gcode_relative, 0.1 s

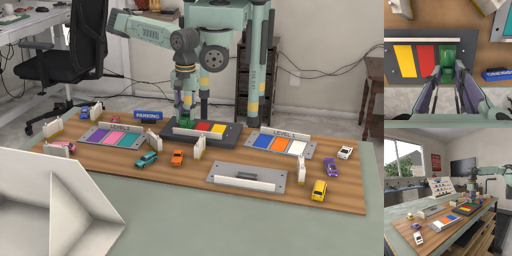R 525 -22 72, 0 0 -100, 0 -100 0, 28. Base. Camera 1725 356 646, -86 -26 -45, -28 96 -1

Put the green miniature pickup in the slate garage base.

G91 G1 X-0.1 Y0.0 Z-5.1 A0.0 B0.0 C0.5 S20.9
